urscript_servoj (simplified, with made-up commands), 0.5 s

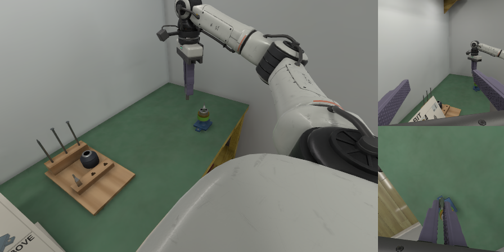R joints 93 73 -73 68 -97 109 -57, 437 -583 205, -1 0 -100, 77 -63 -1, 10. L joints 38 48 20 128 -69 74 3, 381 177 472, 45 -89 -7, -88 -46 11, 128. Torso joints 373. Base. Head -58 38. Camera 116 -73 514, 42 -66 -62, -85 -53 0
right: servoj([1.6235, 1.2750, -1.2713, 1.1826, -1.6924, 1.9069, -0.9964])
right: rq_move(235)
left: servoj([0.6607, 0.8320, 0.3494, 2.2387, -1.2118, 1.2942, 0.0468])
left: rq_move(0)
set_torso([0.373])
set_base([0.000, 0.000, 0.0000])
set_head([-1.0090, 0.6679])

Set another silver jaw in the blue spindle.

right: servoj([1.6123, 1.3010, -1.2806, 0.9016, -1.7871, 1.8407, -1.4810])
right: rq_move(255)
set_base([0.000, 0.000, 0.0001])
